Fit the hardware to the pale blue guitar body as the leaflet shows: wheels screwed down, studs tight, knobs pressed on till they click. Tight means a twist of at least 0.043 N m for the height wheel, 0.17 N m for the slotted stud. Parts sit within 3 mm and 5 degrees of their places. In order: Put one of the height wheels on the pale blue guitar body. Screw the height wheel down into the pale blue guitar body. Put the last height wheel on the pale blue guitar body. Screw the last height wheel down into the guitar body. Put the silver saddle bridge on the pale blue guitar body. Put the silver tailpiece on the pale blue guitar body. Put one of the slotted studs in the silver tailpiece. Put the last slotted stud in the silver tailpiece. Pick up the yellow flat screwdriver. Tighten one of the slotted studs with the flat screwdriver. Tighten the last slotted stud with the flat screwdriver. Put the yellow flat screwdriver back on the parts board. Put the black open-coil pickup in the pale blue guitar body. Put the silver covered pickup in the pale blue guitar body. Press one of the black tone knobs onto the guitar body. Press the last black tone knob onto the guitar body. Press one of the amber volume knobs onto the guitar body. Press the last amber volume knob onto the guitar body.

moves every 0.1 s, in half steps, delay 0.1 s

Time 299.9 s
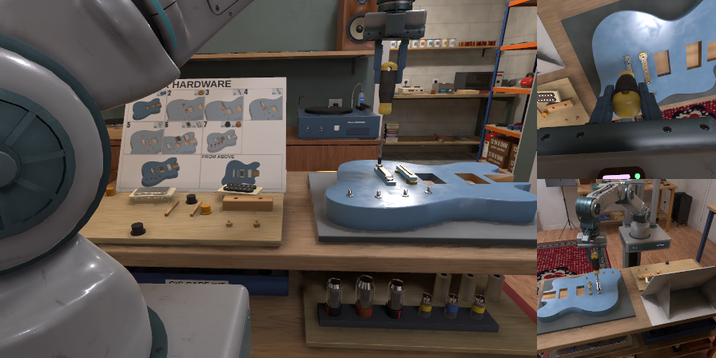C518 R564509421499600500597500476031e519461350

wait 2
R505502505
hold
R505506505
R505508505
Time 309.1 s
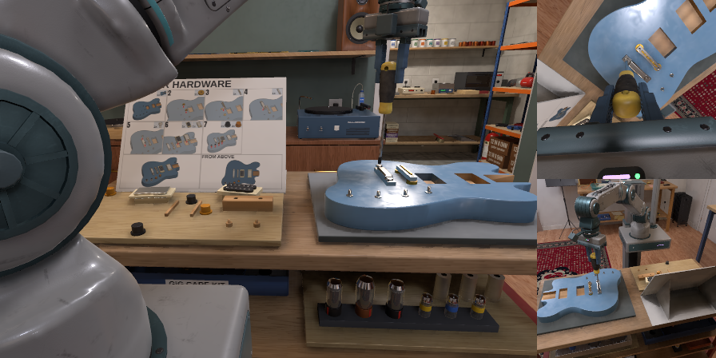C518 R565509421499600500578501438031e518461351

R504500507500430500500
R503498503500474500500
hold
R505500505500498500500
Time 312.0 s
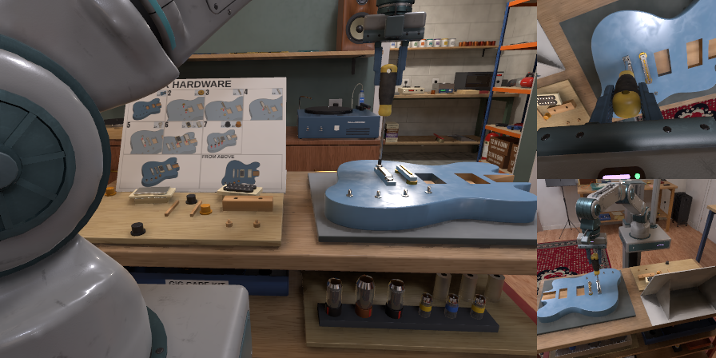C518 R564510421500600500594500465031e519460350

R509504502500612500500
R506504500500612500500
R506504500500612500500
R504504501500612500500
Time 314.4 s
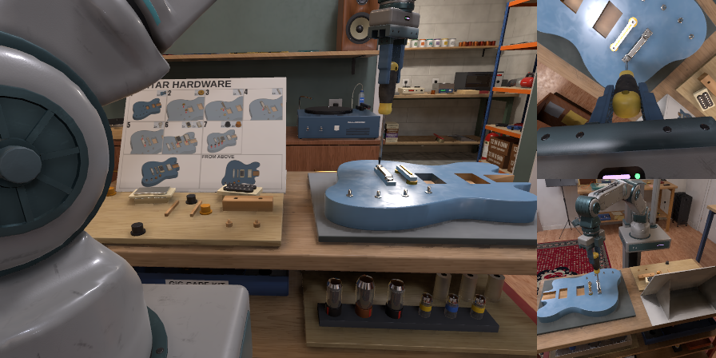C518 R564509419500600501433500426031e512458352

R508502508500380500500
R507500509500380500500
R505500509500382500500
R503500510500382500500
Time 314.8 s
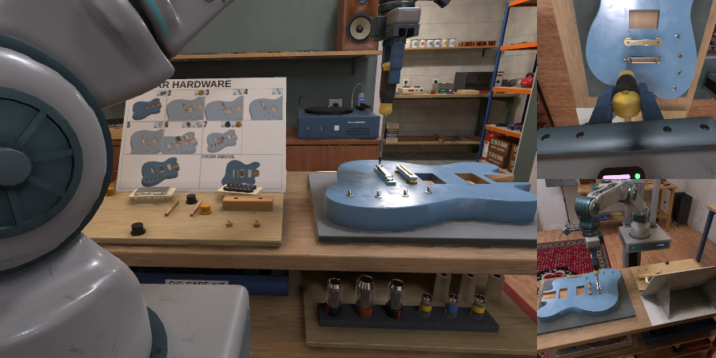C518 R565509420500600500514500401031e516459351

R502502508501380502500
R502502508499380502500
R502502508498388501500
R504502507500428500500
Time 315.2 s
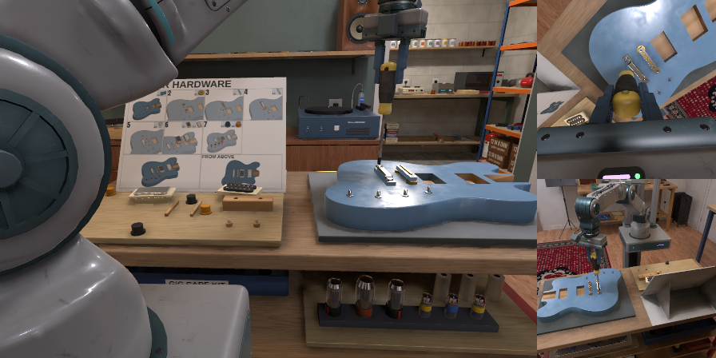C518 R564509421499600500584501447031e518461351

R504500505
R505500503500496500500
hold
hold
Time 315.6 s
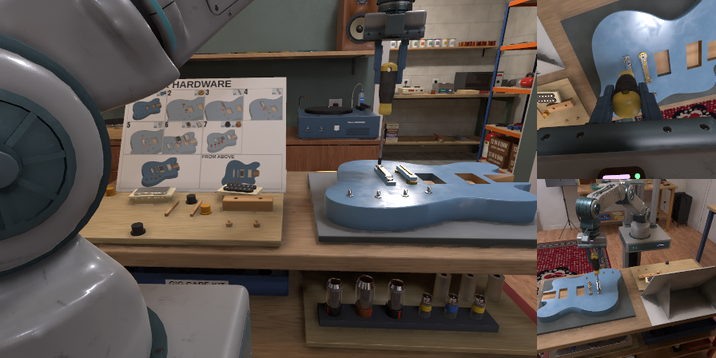C518 R564509421500600499597500476031e519461350

R504504505
R504508505
R504508505
R505504503
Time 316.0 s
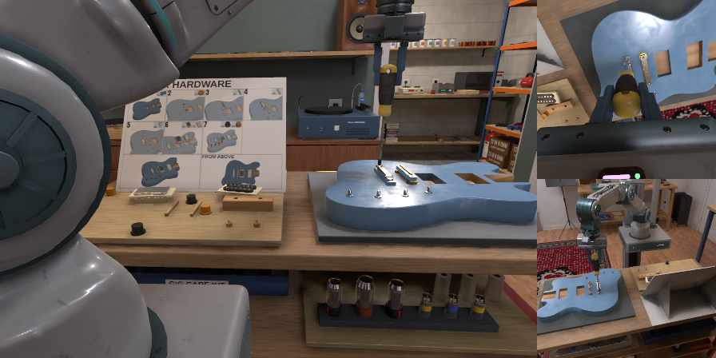C518 R564510421500600499597500476031e519461350

hold
hold
R507504502500544500500
R509504502500590500500e471466494
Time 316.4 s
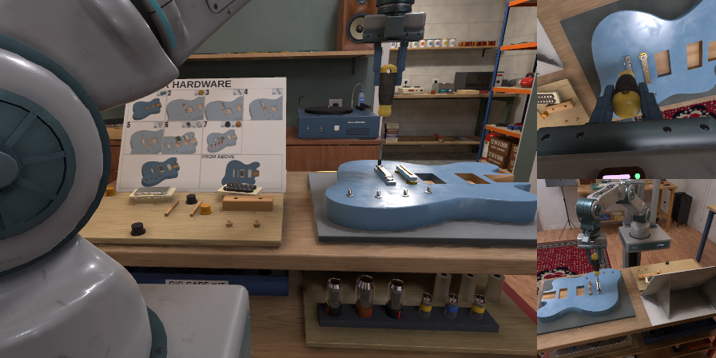C518 R564510421500600500596500473031e518461350

R509504502500610500500
R507504502498610501500
R506504500500612500500
R506504498500612500500
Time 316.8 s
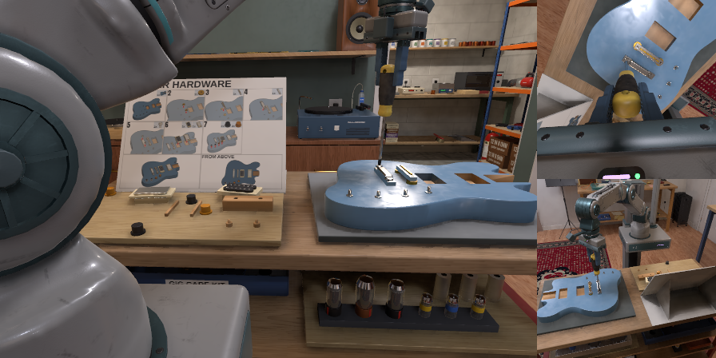C518 R565510420500600500549500413031e517460351

R506504498500612500500
R504504501500612500500
R502504501500612500500
R502504501500610500500
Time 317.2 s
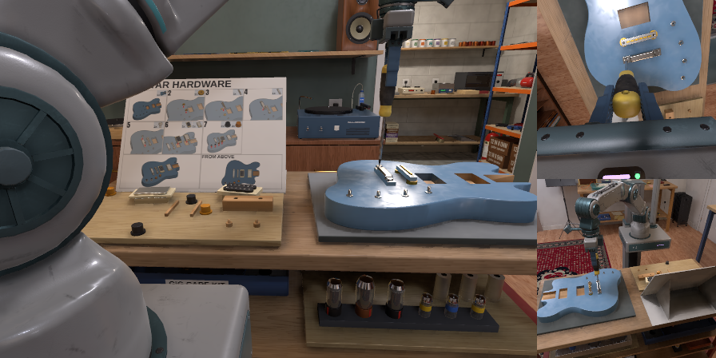C518 R565510419500600500470500405031e515458351

R501504502500610500500
R501504502500612500500
R501504502500612500500
R501504504500612500500
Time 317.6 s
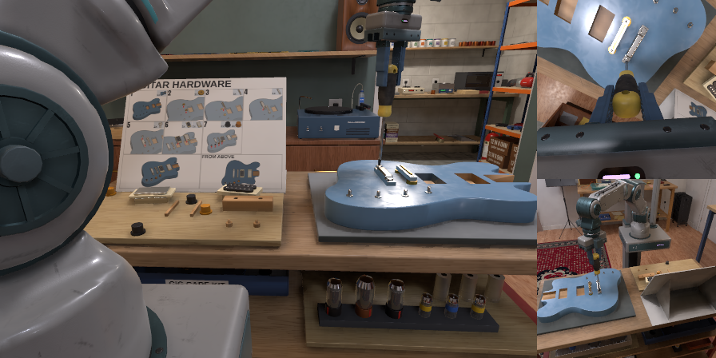C518 R564510419501600500410501456031e511457353

R502504506500612500500
R502504506500604500500
R502500506500562500500
R504496505500516500500
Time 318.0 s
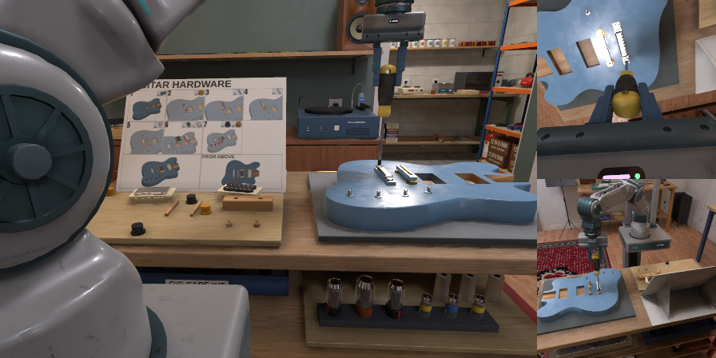C518 R563510419500600500404500529031e508457355

R505494505500482500500
R507494502500458500500
R509496502500426500500
R509498504500398500500
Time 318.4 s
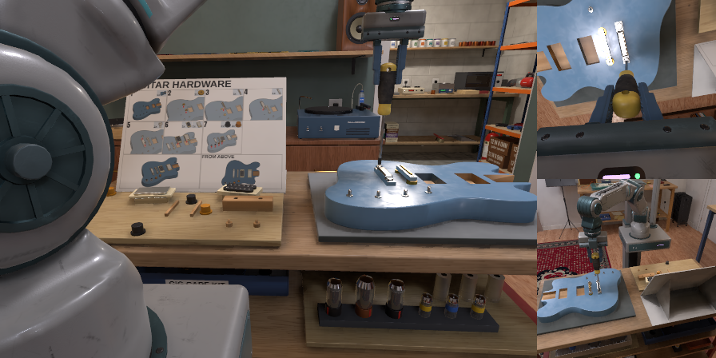C518 R563509419501600500401501511031e509458355

R507500504501384502500
R507502504501382502500
R508502506500380500500
R510500507500380500500
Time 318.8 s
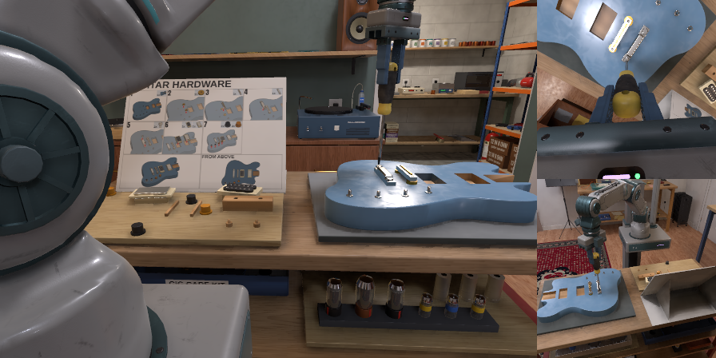C518 R564509419500600500425500434031e512457353

R508500508500380500500
R508502508501382502500
R505500509501380502500
R505500509500380500500
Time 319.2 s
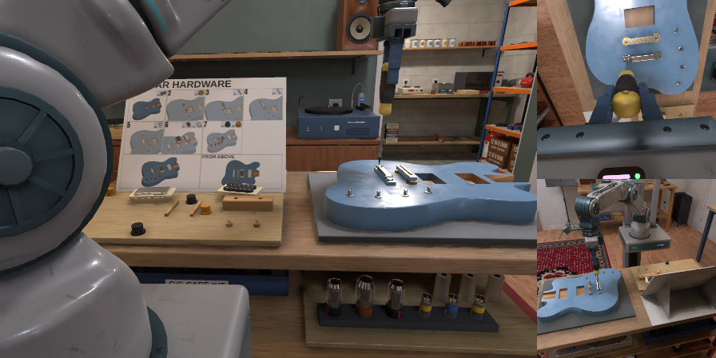C518 R565509420499600501502501400031e515459352

R505502509500380500500
R504502507500380500500
R502502508500380500500
R500502508500390500500
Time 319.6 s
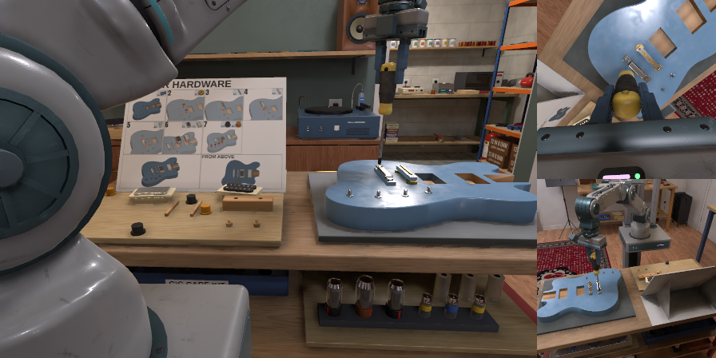C518 R565509421500600500578500438031e518460351

R502502506500430500500
R504502505498472501500
hold
hold
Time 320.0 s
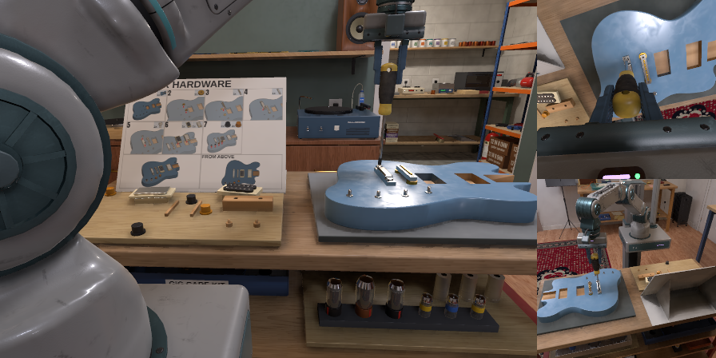C518 R564509421500600499597500476031e518461350

R505504503
R505508503
hold
hold
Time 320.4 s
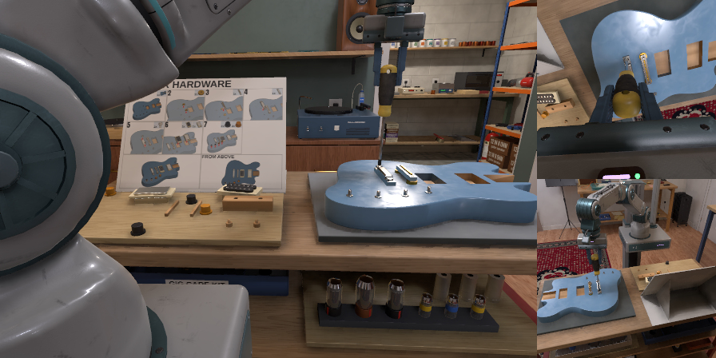C518 R564510421500600500597500476031e518461350

R505504503500544500500
R507504502500590500500
R509504502500610500500
R508504500500610500500
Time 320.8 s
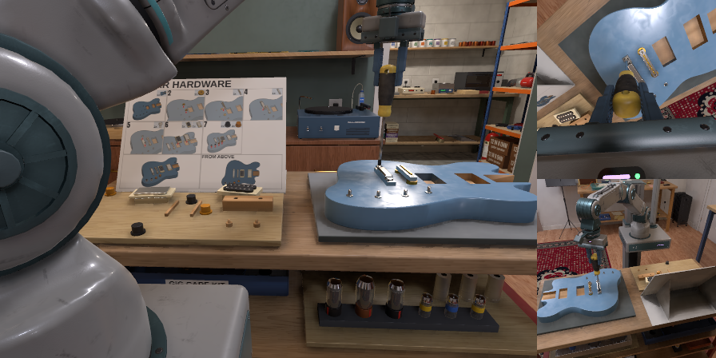C518 R564510421500600500579500439031e517460351

R506504500500612500500e465464495
R506504500500612500500
R506504500501612502500
R504504499500612500500
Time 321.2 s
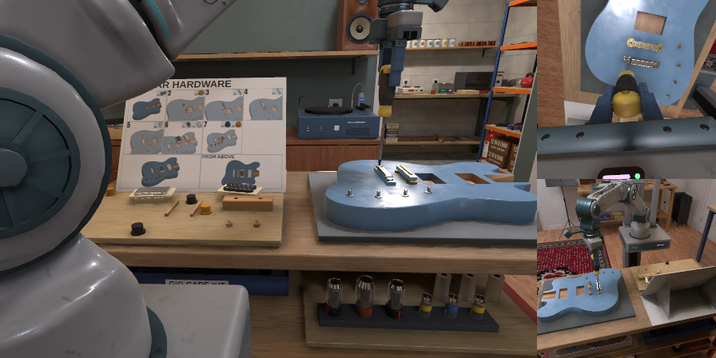C518 R565510420500600500510500401031e516459351

R502504499500612500500
R501504502500610500500
R502504501500610500500
R501504502500612500500
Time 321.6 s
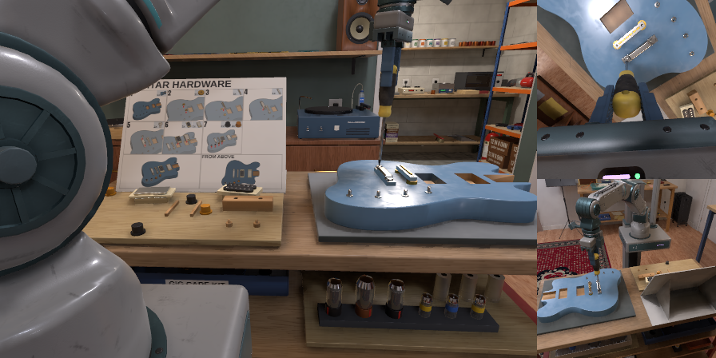C518 R564510419500600500435500424031e513458352

R501504502500612500500
R501504504500612500500
R502504506500612500500
R500504506500602500500
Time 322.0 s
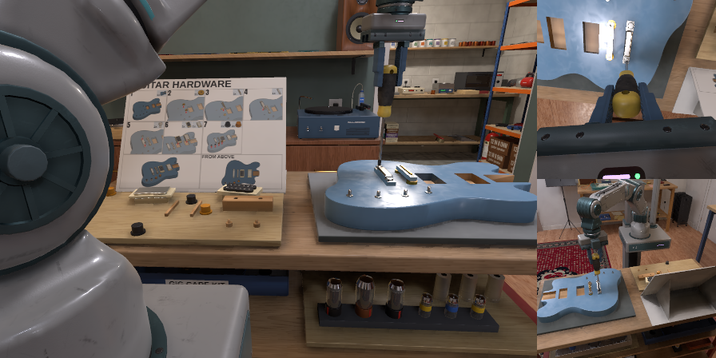C518 R563510419500600500400501495031e510457354

R502500506500562500500
R504496505500516500500
R505494505500482500500
R507492502500460500500
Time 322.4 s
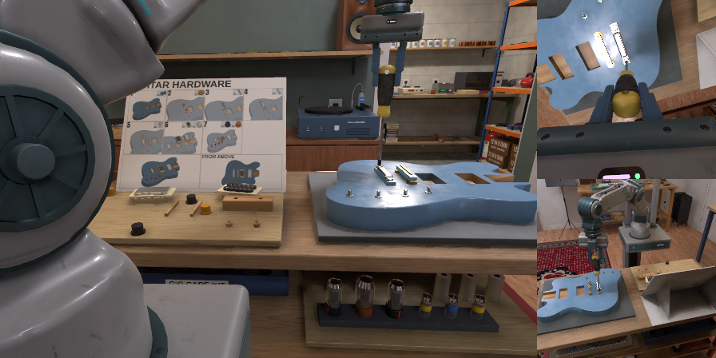C518 R563510419501600500404501529031e508458355

R509496502500426500500
R509500504501398502500
R507500504501384502500
R507500504501382502500
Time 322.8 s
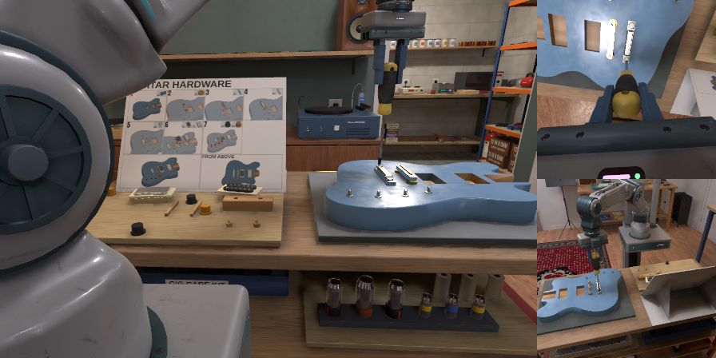C518 R564509419500600500404500472031e510457354

R508500506500380500500
R510502507500380500500
R508502508500380500500
R506502507500380500500
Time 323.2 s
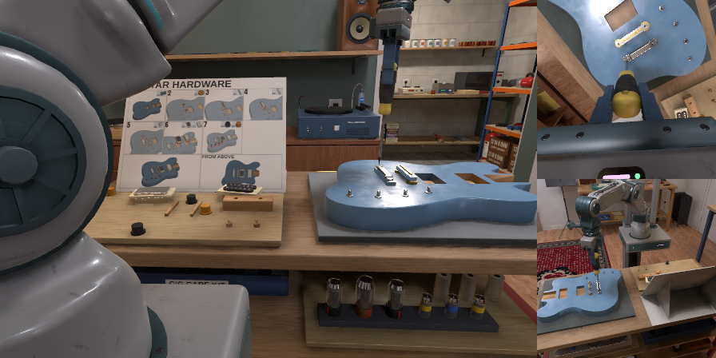C518 R565509420500600500460500408031e513458352

R505500509501380502500
R505500509501382502500
R505502509500382500500
R504500507500380500500
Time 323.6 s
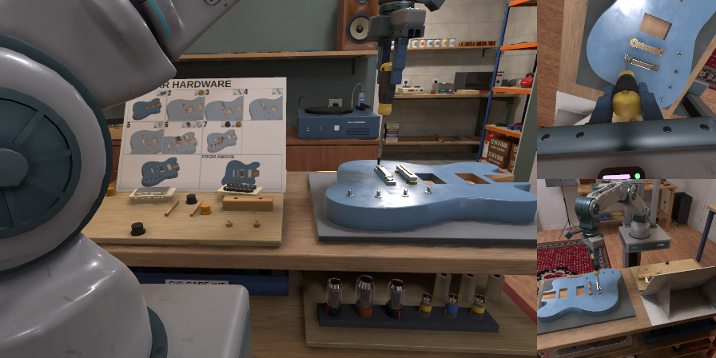C518 R565509420499600500544501410031e516460351

R502500508500380500500
R502502508500388500500
R502502506500428500500
hold
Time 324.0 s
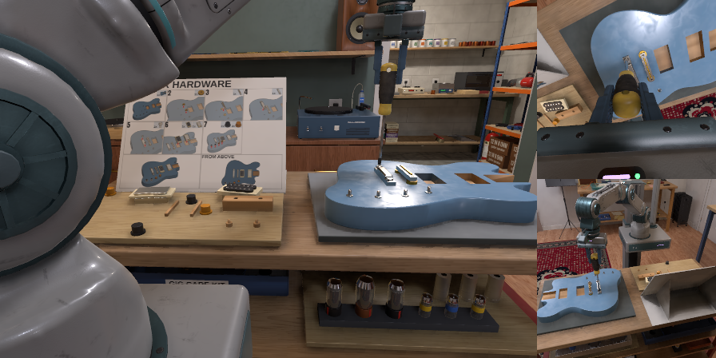C518 R564509421500600500596500471031e518460350

R505500505500496500500
R505502505
hold
hold
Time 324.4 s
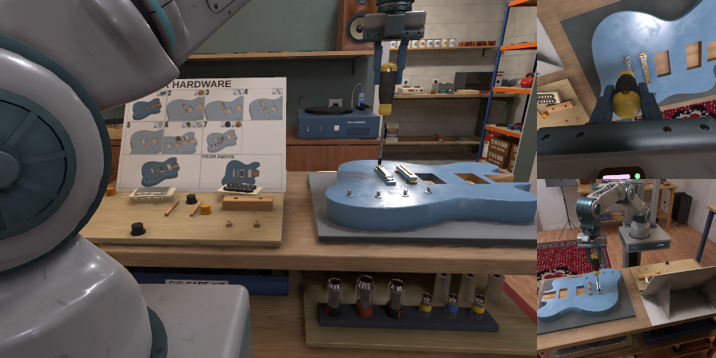C518 R564510421500600500597500476031e518460350

R505502503
R505506503
R505508503
R505506505
hold
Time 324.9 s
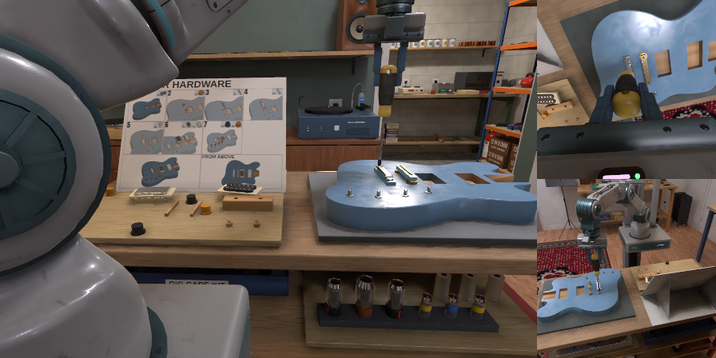C518 R564510421500600500597500476031e518460350

hold
R507504504500544500500
R507504502500590500500
R509504502500610500500
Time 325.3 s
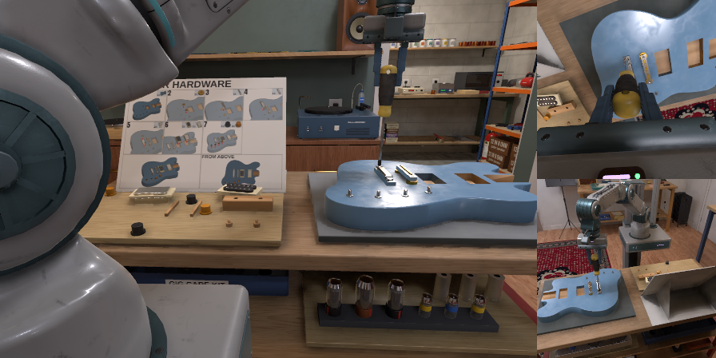C518 R564510421500600500594500465031e518460350

R506504500500612500500
R506504500500612500500
R506504500500612500500
R506504500500612500500
